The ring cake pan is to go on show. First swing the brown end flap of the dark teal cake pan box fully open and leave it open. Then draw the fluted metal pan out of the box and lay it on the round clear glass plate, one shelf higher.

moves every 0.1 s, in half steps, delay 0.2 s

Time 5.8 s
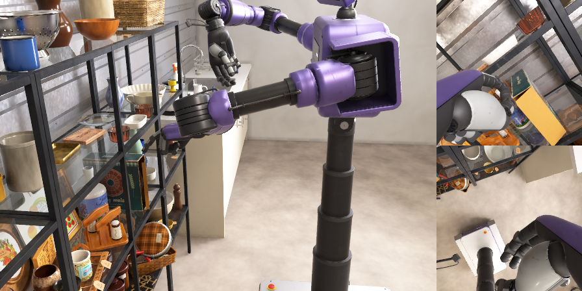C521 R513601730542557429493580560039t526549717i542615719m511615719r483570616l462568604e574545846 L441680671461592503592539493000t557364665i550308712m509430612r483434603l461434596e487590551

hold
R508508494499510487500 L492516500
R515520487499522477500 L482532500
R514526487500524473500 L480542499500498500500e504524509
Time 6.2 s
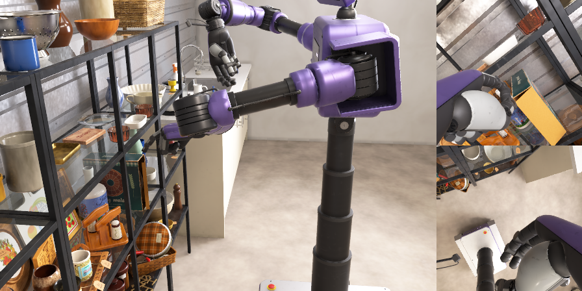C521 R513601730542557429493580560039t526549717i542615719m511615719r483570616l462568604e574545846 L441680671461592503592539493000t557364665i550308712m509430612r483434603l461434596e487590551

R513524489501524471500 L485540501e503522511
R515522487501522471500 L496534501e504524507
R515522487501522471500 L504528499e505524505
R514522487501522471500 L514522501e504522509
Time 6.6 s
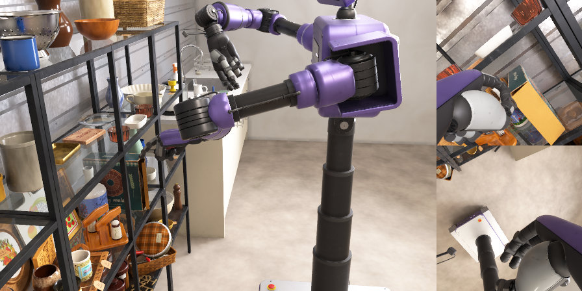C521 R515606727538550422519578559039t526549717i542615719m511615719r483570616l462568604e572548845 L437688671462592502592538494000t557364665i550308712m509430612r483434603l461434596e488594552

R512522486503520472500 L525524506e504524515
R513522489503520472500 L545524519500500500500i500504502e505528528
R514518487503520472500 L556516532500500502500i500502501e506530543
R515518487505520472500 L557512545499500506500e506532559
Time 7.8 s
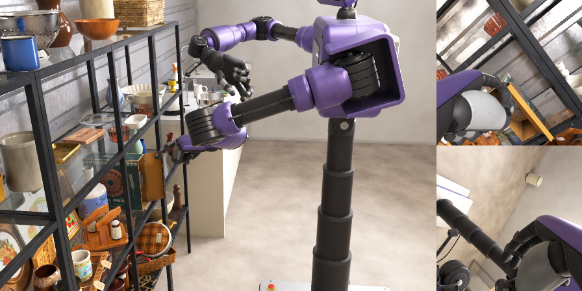C521 R521618718525537411586534539039t526549717i542615719m511615719r483570616l462568604e566557843 L449700695451587502587549494000t557364665i550308712m509430612r483434603l461434596e493609581

R511514488508514469500 L529510480503490511500i500499500
R512514486508514469500 L536526461502488517500
R512514486507514471500 L527546449500486518500
R509512488505514470500 L496558450500488518500e531570491
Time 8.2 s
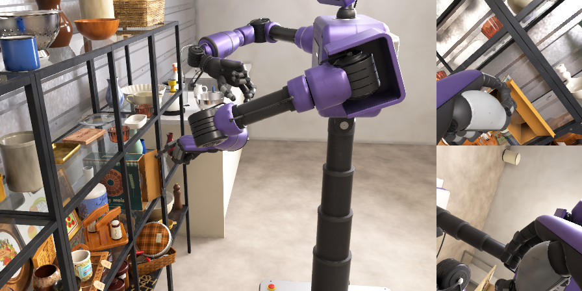C521 R523622715524538410595509529039t526549717i542615719m511615719r483570616l462568604e563560841 L450702697446584501584554498000t557364665i551308713m509430612r483434603l461434596e496613586

R509512490506514468500e474522481 L471560458498494516500e536580472
R507512487508514469500e474520481 L458562461499498514500e540582456
R507508487508514469500e474522481 L458558461499500512500e541576459
R509508488508512469500e476524482 L467550465501502513500e531554473
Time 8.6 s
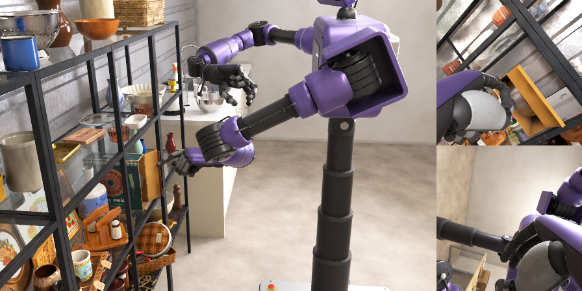C521 R525625713523538410597484518039t526549717i542615719m511615719r483570616l462568604e561564840 L449713687436577496577564504000t557364665i551307713m509430612r483434602l461434596e502628584

R506510491505512470500e476526482 L476536473502502511500
R503506495502508484500 L487520486502502507500
hold
R504496499500500502500
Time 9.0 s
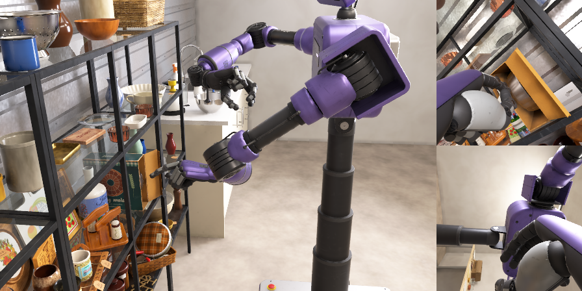C521 R526627710524538411591459507039t526549717i542615719m511615719r483570616l462568604e560567839 L441724680430571495571570504000t557364665i551307713m509430612r483434602l461434596e508639578

R506498499
hold
hold
R502498500 L502498499
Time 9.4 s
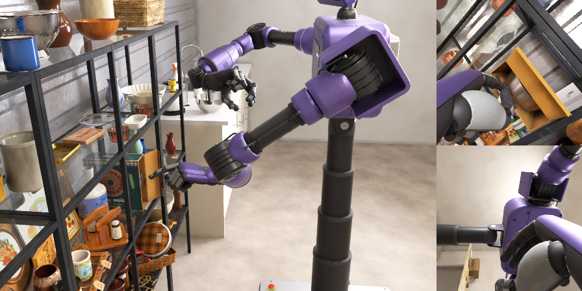C521 R526628710524538410590458506039t526549717i542615719m511615719r483570616l462568604e560567839 L440724680429571497570571504000t557364665i551307713m509430612r483434602l461434596e508640578

R502500500
hold
hold
hold
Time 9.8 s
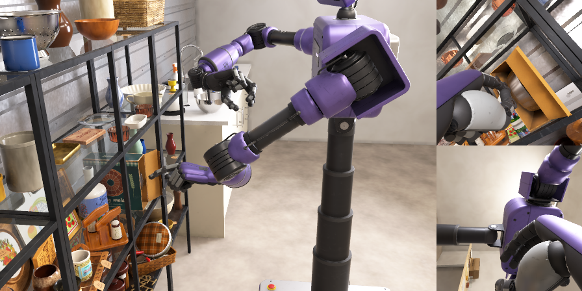C521 R526628710524538410590458506039t526549717i542615719m511615719r483570616l462568604e560567839 L440724680429571497571571504000t557364665i551307713m509430612r483434602l461434596e508640578

hold
Lt500516516i493485493
Lt501523525
Lt502524524i494485493
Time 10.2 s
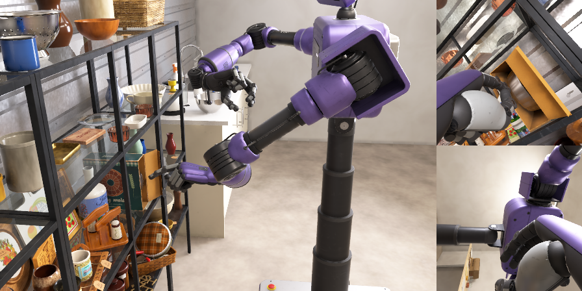C521 R526628710524538410590458506039t526549717i542615719m511615719r483570616l462568604e560567839 L440725680429571496571571504000t557364665i551307713m509430612r483434602l461434596e508640578

Lt502525519i499486492
Lt502522514i500487492
Lt501521511i501489493
Lt500519508i501489492
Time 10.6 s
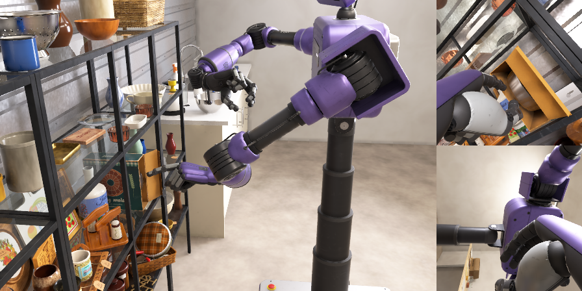C521 R525628710524538410590458506039t526549717i542615719m511615719r483570616l462568604e560567839 L440725680429571496571571504006t559391693i543288704m509430612r483434602l461434596e508640578

Lt500517506i501490493
Lt500515505i501492493
Lt500515504i500493493
Lt500514503i500494494
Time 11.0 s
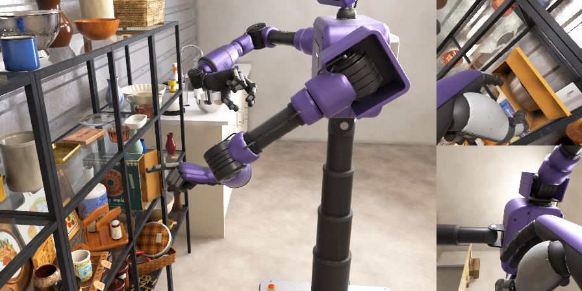C521 R525628710524538410590458506039t526549717i542615719m511615719r483570616l462568604e560567839 L440725680429571496571571504040t560417705i545272693m509430612r483434602l461434596e508640578

Lt499513502i501490491
Lt499513502i501489490
Lt499513502i501491491
Lt499514502i501493492
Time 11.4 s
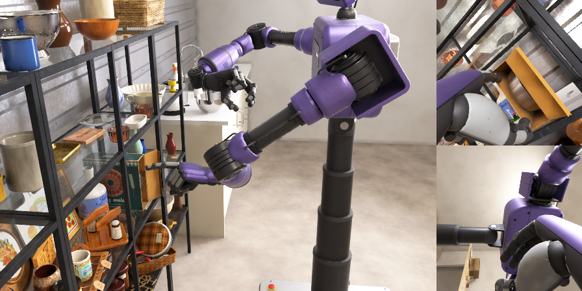C521 R525628710524538410590458506039t526549717i542615719m511615719r483570616l462568604e560567839 L440725680429571497571571504062t559435710i545263684m509430612r483434602l461434596e508640578

L502496500t499514501i501494492
Lt500511501i501495494
hold
Lt500503500
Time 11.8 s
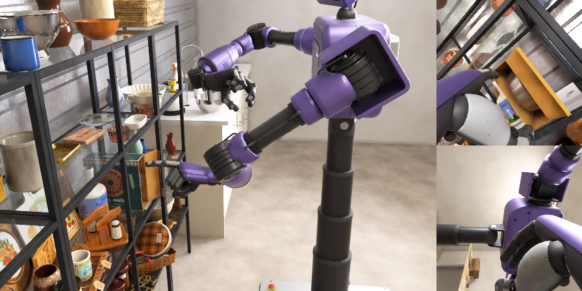C521 R525628710524538410590458506039t526549717i542615719m511615719r483570616l462568604e560567839 L440724680429571497571571504085t558452712i546252673m509430612r483434602l461434596e508640578

hold
R503500497502504492500 L498498500t500502500
R504504493505508479500 L489498502t500501501
R504506491508510469500 L481496504t500501501
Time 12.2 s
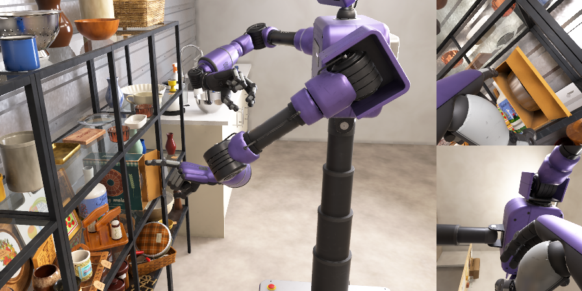C521 R526628710524538410590458506039t526549717i542615719m511615719r483570616l462568604e560567839 L440724680429571496571571504093t558459712i547249669m509430612r483434602l461435596e508640578

R502508490507512465500 L478496505t500502501
R502508492504512466500 L469494507t500502501
R501506494504512466500e481526485 L457492508t500503502e494488515
R499506494506512466500 L442492509t500503502e493484519
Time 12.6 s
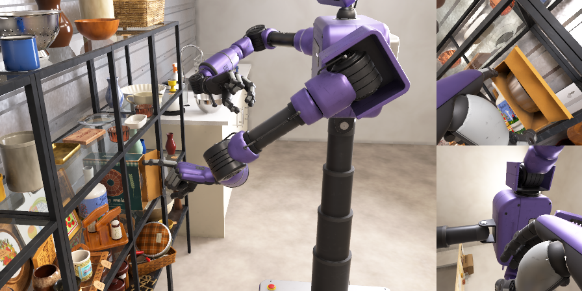C521 R526629708526537411579439497039t526549717i542615719m511615719r483570616l462568604e560570839 L436724681429571496571571504095t558460713i547249669m509430612r483434602l461435596e508639578

R495506495506512468500 L434494509500502500500t500503502e495486519
R495506495504512468500 L435496507t500503501e497490522
R495506497504512468500 L435496507t500503501e498492524
R494506499504512468500 L438496510e502494527
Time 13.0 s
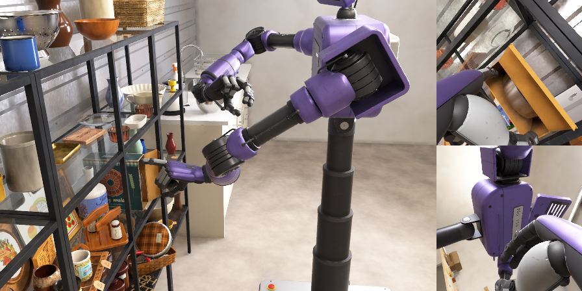C521 R525631707528535410560421488039t526549717i542615719m511615719r483570616l462568604e560573839 L424724683429571496571571504099t559465716i547249669m509430612r483434602l461435596e507636581

R492504500502512466500 L442494509e504496528
R490504500502512466500 L466500504503502497500
R487506501502512467500 L498514501502502490500
R487508501502512467500 L516518500501502488500t500501500
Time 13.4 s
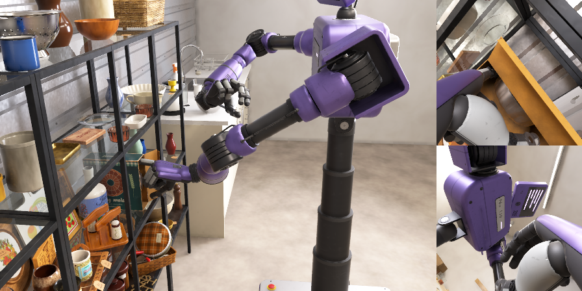C521 R523631706530530409536408482039t526549717i542615719m511615719r483570616l462568604e561577839 L409724685430571495571571504102t559468717i547249669m509430612r483434602l461435596e506634586

R485508504502512467500 L517516498500502490500t500502501i500504505
R482510506500512467500 L521514497i500509511
R480510507500514467500e497522495 L536514494i501510512
R480512507500514467500 L554518490t500501500i502510512e506512499
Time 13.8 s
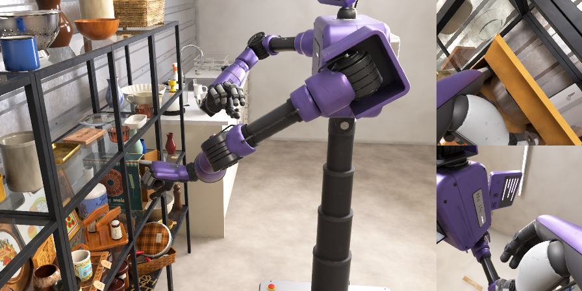C521 R519633707530524408509403478039t526549717i542615719m511615719r483570616l462568604e563581840 L410726685434575497575566504106t559468717i547243662m509430612r483434602l461435596e506634584

R479512509500514467500 L566520489i502510512e509514498
R477514511500514467500e516542502 L570524490i502510512e513518497
R472516512500514467500e519546505 L570528490i501510512e515520499
R472516514498514467500 L558508491497498495500i501510512e508512500
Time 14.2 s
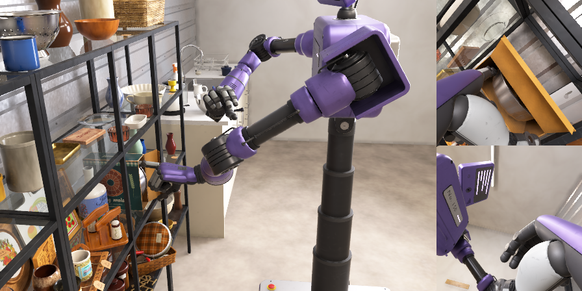C521 R514635708528515405481404479039t526549717i542615719m511615719r483570616l462568604e566584842 L420728684433574498574567504106t559470718i547246666m509430612r483434602l461435596e507636581

R472518514498516467500 L529470493495498503500e496494501
R472520514498516467500 L488456497495500505500t500499500i500506506
R471522518495516468500 L453472505495500503500i499497496
R471524518495516468500 L436490509i499494493e497488528
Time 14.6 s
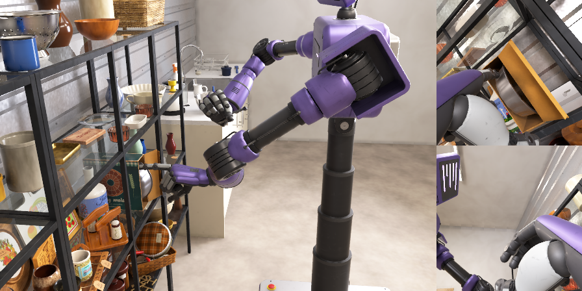C521 R507638711522507403454413483039t526549717i542615719m511615719r483570616l462568604e571590844 L431727682431572498572569505102t559470718i548255676m509430612r483434602l461435596e508639579

R469528517495516468500 L430498510498500500500i499495494e500490533
R469528517495516468500 L430496508500500502500i499496495e502492533
R469530517496518466500 L436496507e503496532
R469532519495518468500 L462498505501502494500e498494516
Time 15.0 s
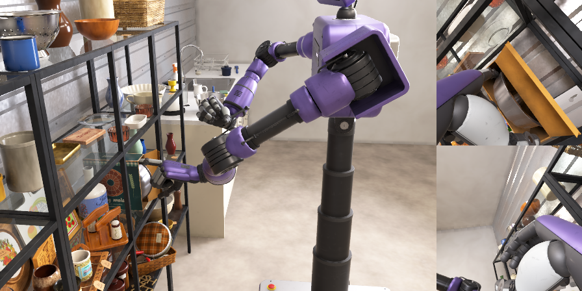C521 R499643715514499401432427492039t526549717i542615719m511615719r483570616l462568604e575593845 L418724684430571496571571503103t559470718i547250671m509430612r483434602l461435596e506635583

R468536521495518468500 L500502502502502482500i501500501m500499500e493490494
R467538519495518468500 L522504501503502480500i501501502
R469538517495518470500 L521508499503502486500i501506507
R467542519495518470500 L523512497i501509511
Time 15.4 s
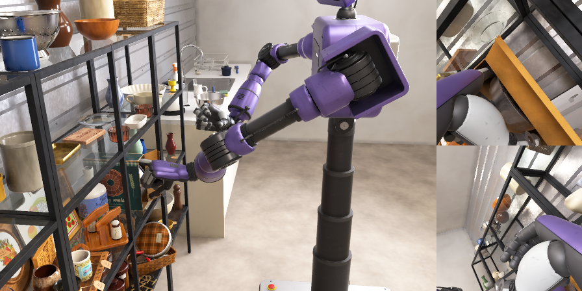C521 R490650719501492400415447503039t526549717i542615719m511615719r483570616l462568604e579596847 L409724685434575496575567504106t559470718i546245665m509430612r483434602l461435596e505633584

R466548521495520468500e496518493 L534512494i501510512
R471548520494520468500 L556514491497500495500e506512499
R473548518493520469500 L571518488e508514500
R473552518493522469500 L577522490i499510512e513520499
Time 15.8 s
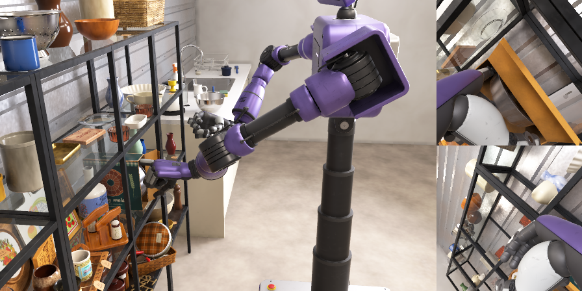C521 R481660723487488402406469516039t526549717i542615719m511615719r483570616l462568604e581600847 L415724685437577498577563505107t559470718i548244663m509429612r483434602l461435596e504633580

R473556518493522469500 L577524490i498510512e515522499
R483544512496516476500 L558522491e512516503
R493518504501508488500 L528516495i499510511
Li500508509
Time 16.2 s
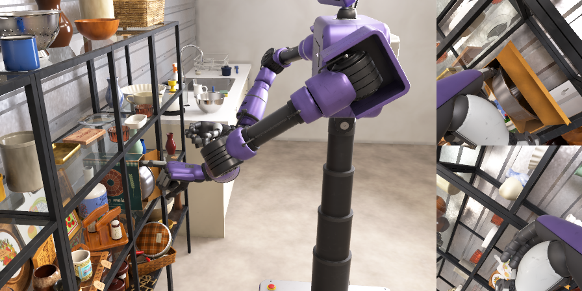C521 R474672728470486406405493531039t526549717i542615719m511615719r483570616l462568604e583604846 L430726683436577499576564505106t559470718i547245666m509429612r483434602l461435596e506636577

Li502508509
Li503509510
Li504509510
R500504502500502498500 L502506499498500493500i504509510
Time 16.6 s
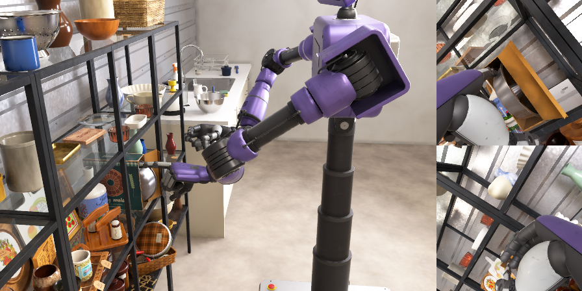C521 R472674729466488407406498535039t526549717i542615719m511615719r483570616l462568604e583604847 L433727682435576498576565505105t559470718i546247667m509429612r483434602l461435596e507637578

R492526508497510489500 L500492498496502501500i504510511
R486550513491518477500 L492478498495502511500i502510510
R486562515490520473500 L467480502495500511500i500507507e499494522
R488564514491522471500e484528482 L443490507497500505500i497498498e497490528
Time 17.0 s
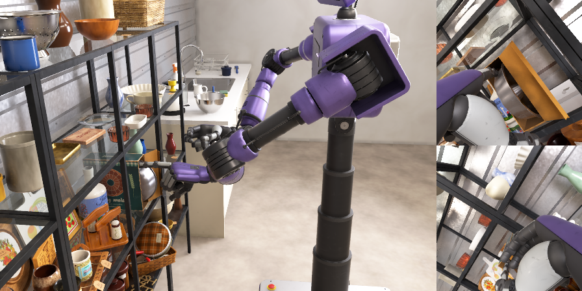C521 R471676729463489408407502537039t526549717i542615719m511615719r483570616l462568604e584605847 L433726682434575498575566505104t559470718i549250671m509429612r483434602l461435596e507638578

R490566514493524471500e482526481 L434496509i497493493e498490526
R497568512493524471500e482526479 L445500505i498491490e498490518
R501566513493524471500e484528480 L485500503502502484500i499491489e490486498
R505564514493524471500e484526480 L520498503503502472500i499493490e483480477
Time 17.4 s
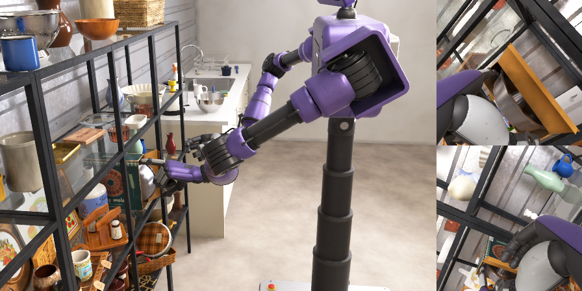C521 R466691734446491416417524551039t526549717i542615719m511615719r483570616l462568604e584611845 L422723683429570496570571504103t559470718i547252673m509429612r483434602l461435596e507636582

R508552510495520478500e482522481 L529496501502502476500i500498497
R509538506498514483500e481516483 L521502499i502505507
R503520503 L525506498499500496500i504506508
R502506500501502496500 L538506495i506508511
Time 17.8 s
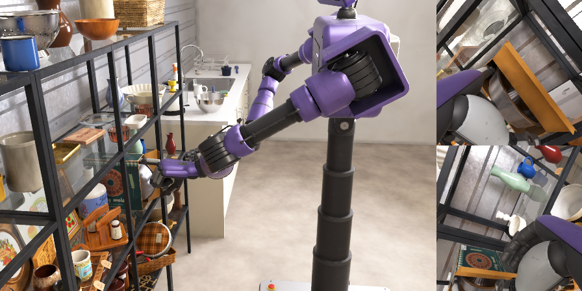C521 R466705737432498427433542561039t526549717i542615719m511615719r483570616l462568604e583616842 L422724684440580497580560504108t559469718i545241659m509429612r483434602l461435596e504632578

L554508490i507510512
R502498499500500500500 L564512489i507510512e509514498
L570516492i504510512e508512500
R502500500 L570516492495502495500i500510512e509514498
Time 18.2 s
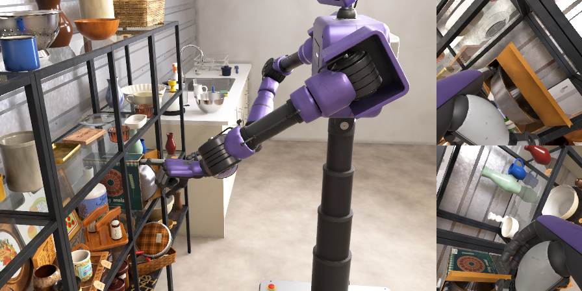C521 R466708738429501429437545563039t526549717i542615719m511615719r483570616l462568604e583616842 L429724683440580498580560505107t559469718i549243662m509429612r483434602l461435596e504634576

L569500486494502490500i497510512e501504486
L570482476494504484500i494510511e490488467
L567470469494506482500i492508508e484478455
L568464467496506483500i494501501e485478453
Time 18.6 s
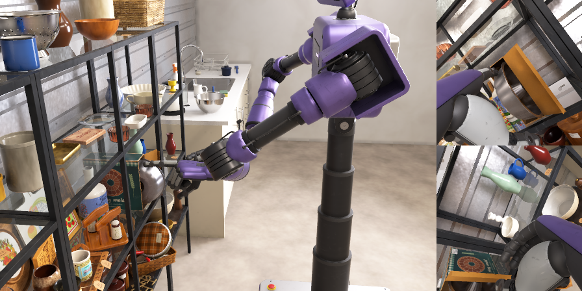C521 R466708738429500429437545563039t526549717i542615719m511615719r483570616l462568604e583616842 L444724680439579499579561505104t559469718i549249670m509429612r483434602l461435596e506637573

L570460468497504485500i501495495e488482458
L569462470497504487500i504494493e491484463
L558468475496502491500i504495495e494488474
L542476481498502493500e496492483
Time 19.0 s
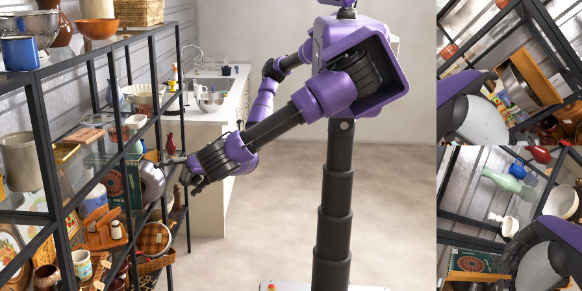C521 R466708738430500429437545563039t526549717i542615719m511615719r483570616l462568604e583616841 L460717674448585501585552501102t559469718i543254675m509429612r483434602l461435596e503633561

L523488489497500495500i501499499
hold
hold
hold
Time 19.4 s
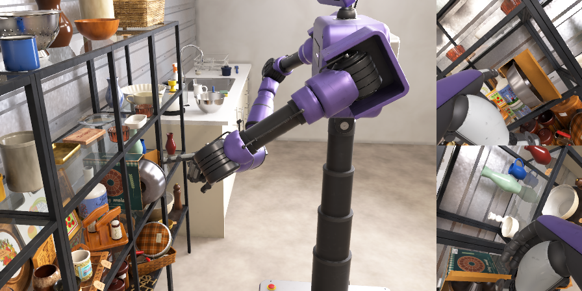C521 R466708738429500429437545563039t526549717i542615719m511615719r483570616l462568604e583616842 L469711670452588502588548498104t559469718i546249670m509429612r483434602l461435596e502631556

hold
hold
R502496499
hold
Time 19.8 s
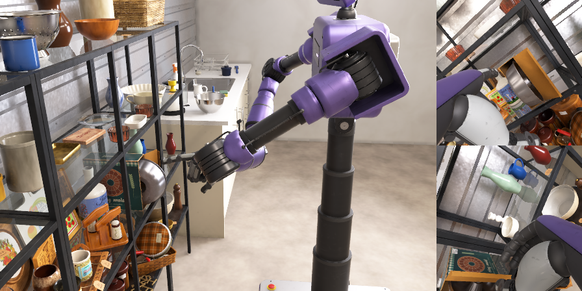C521 R466708738429500429437545563039t526549717i542615719m511615719r483570616l462568604e583616842 L469712670453588501588547498104t559469718i547249669m509429612r483434602l461435596e502631557

hold
hold
R494500484 L496494491500506500500
R482502463 L486486480499516498500
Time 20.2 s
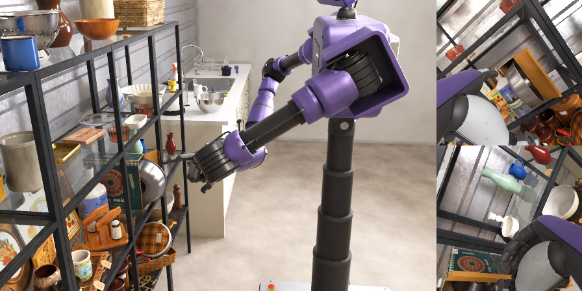C521 R466708738429500429437545563039t526549717i542615719m511615719r483570616l462568604e583616842 L469712670453588501588547498104t559469718i547249669m509429612r483434602l461435596e502631557

R470502439e445526456 L475478469499524496500
R463504425e433528445 L469474459501530494500
R460504418e432530440 L465472457501534494500
R460504418500500498500e435530437 L463470458501534494500e491408387
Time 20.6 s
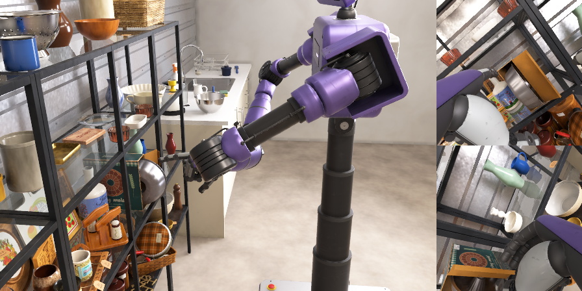C521 R461708729430500429436545563039t526549717i542615719m511615719r483570616l462568604e578619837 L465709665454589506588546486104t559469718i547249669m509429612r483434602l461435596e499625548

R459502416e438528435 L459470459501534494500e497408392
R458502418e438526433 L456468460501534494500e507412397
R460504418e440524432 L454470460499534494500e513416404
R461502425502500499500e445520431 L449468463501534494500e516420419
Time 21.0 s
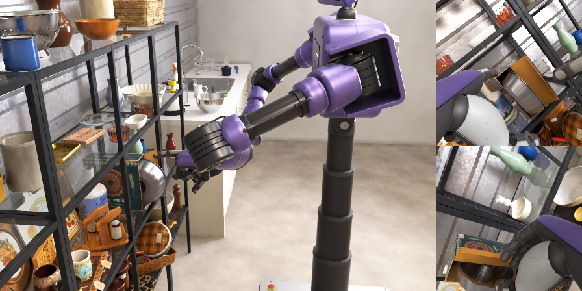C521 R451709711430499428436545562039t526549717i542615719m511615719r483570616l462568604e566626825 L456703658460590515582543463104t559469718i547249669m509429612r483434602l461435596e497606525

R470502439e455514442 L434472474503530495500e511430445
R482502456e465510457 L420478489503524495500e501450478
R493502478 L416490508e488476514
L419498521502502499500e480498540
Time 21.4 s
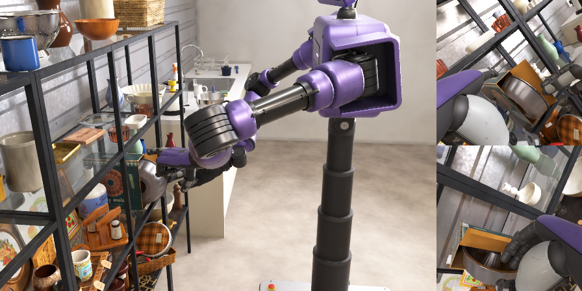C521 R443710696430499428435544562039t526549717i542615719m511615719r483570616l462568604e557631813 L444698652468592523572540443104t559469718i547249669m509429612r483434602l461435595e500588507

L434500525e477506550
L452498519
L475496508
hold
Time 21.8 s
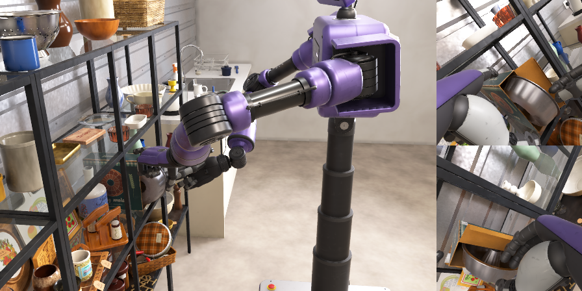C521 R442711694430501428436545563039t526549717i542615719m511615719r483570616l462568604e555631811 L427698657472593525571537440104t559469718i547249669m509429612r483434602l461435595e496582512

L502498499
hold
hold
hold
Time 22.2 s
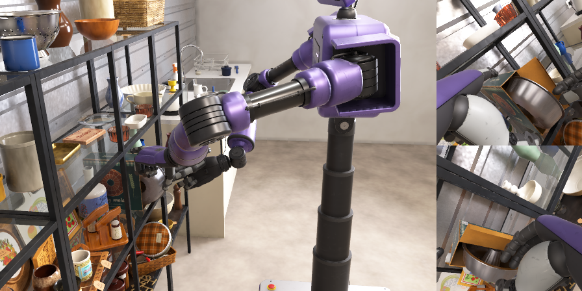C521 R442711694430501428436545563039t526549717i542615719m511615719r483570616l462568604e555631811 L425698657470592525571539441104t559469718i547249669m509429612r483434602l461435595e496583513

R502498499e502512492
Re519526496
Re529536499
Rm501501501e533538498
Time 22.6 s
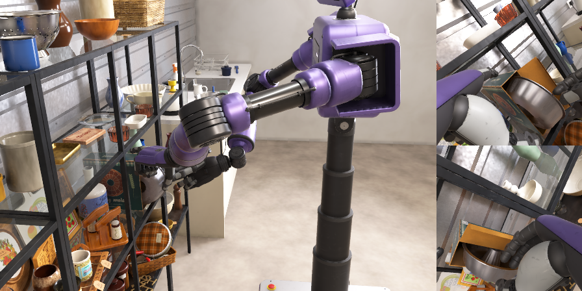C521 R442711694430501428436545562039t526549717i542615719m511615719r483570616l462568604e555632811 L425698657470592525571539441104t559469718i547249669m509429612r483434602l461435595e496584513

Re534540496
Re534540494
Re533540492
Re531538489
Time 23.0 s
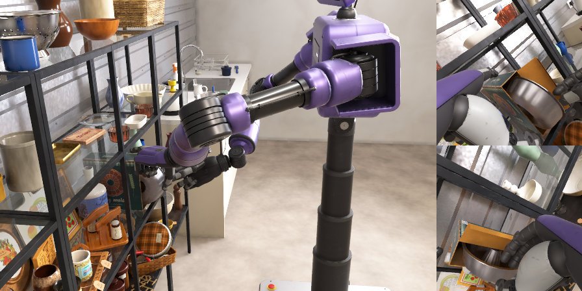C521 R442711694430501428436545563040t526549717i542615719m511615719r483570616l462568604e564639813 L425698657470592525571539441104t559469718i547249669m509429612r483434602l461435595e496584513

Rm499500500e532538487
Re532538485
Re531538483
Re531538481
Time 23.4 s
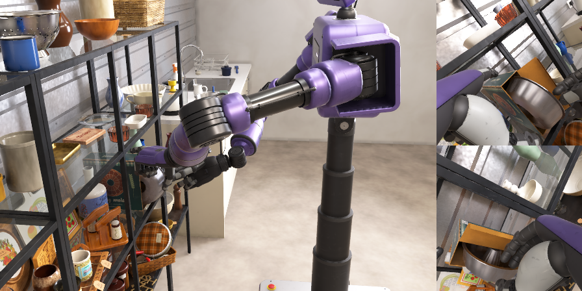C521 R442711694431501428436545562040t526549717i542615719m511616719r483570616l462568604e573646813 L425698657470592525571539441104t559469718i547249669m509429612r483434602l461435595e496584513

Re532538479
Re530538477
Re529538474
Re520530478
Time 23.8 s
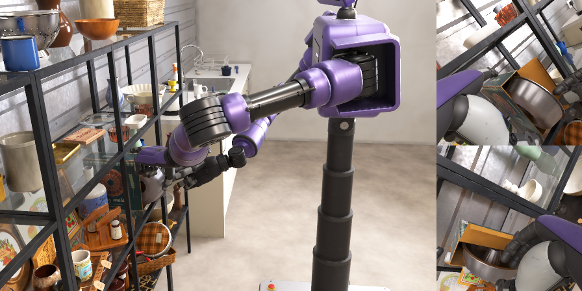C521 R442711694431501428436545562040t526549717i542615719m511615719r483570616l462568604e582653812 L425698657470592525571539441104t559469718i547249669m509429612r483434602l461435595e496584513

Rm501500500
hold
hold
hold
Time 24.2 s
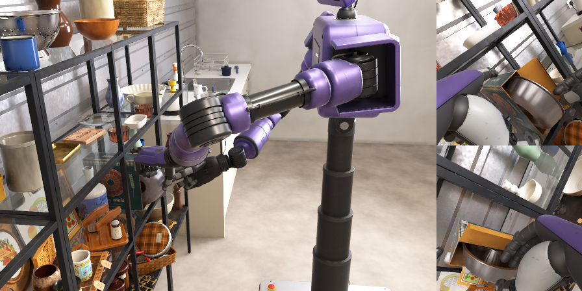C521 R442711694431501428436545562040t526549717i542615719m511615719r483570616l462568604e588659810 L425698657470592525571539441104t559469718i547249669m509429612r483434602l461435595e496584513

R484496500 L502510500
R465494500 L500522502
R464486489 L497528503
R477480476 L495528503
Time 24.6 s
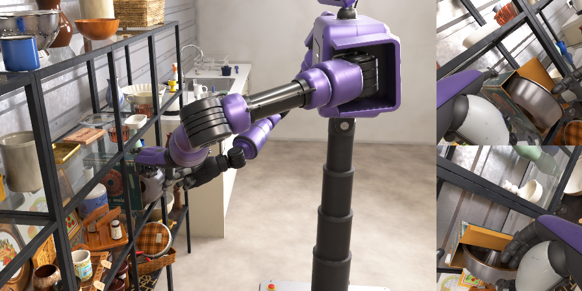C521 R440710694430500428436545562040t526549717i542615719m512615719r483570616l462568604e587659809 L425700657470592525571539441104t559469718i547249669m509429612r483434602l461435595e496585513

R485472468 L499524504e496530524
R487472468 L501522502e497526522
R485474468 L502514500i500502502e495518521
R486480472 Li500504504
